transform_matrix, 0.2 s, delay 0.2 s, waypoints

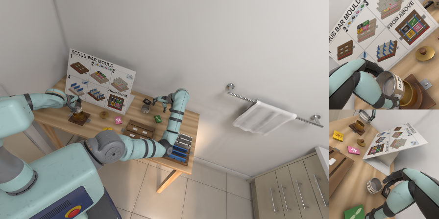R 198 -641 139, 1 1 -100, 96 28 1, 70, tips 13 -2 105, 18 80 106, 3 81 105. L 450 -241 110, 0 0 -100, -68 74 0, 51, tips 13 -8 105, 17 -72 105, 3 -72 105. Base. Camera -186 -141 893, 36 -53 -77, -62 -75 23
right matrix: -0.277 0.961 0.007 0.198 0.961 0.277 0.014 -0.641 0.012 0.010 -1.000 0.139; gripper: 0.070; thumb: 0.013 -0.002 0.105; index: 0.018 0.080 0.106; middle: 0.003 0.081 0.105
left matrix: -0.738 -0.675 0.002 0.450 -0.675 0.738 0.003 -0.241 -0.003 0.001 -1.000 0.110; gripper: 0.051; thumb: 0.013 -0.008 0.105; index: 0.017 -0.072 0.105; middle: 0.003 -0.072 0.105
base: 0.000 0.000 0.000

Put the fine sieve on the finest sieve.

right matrix: -0.249 0.968 0.002 0.169 0.968 0.249 0.000 -0.678 -0.001 0.002 -1.000 0.115; index: 0.018 0.081 0.105
left matrix: -0.744 -0.668 0.003 0.450 -0.668 0.744 0.004 -0.241 -0.005 0.001 -1.000 0.109; gripper: 0.036; thumb: 0.014 -0.026 0.103; index: 0.018 -0.062 0.104; middle: 0.004 -0.067 0.105
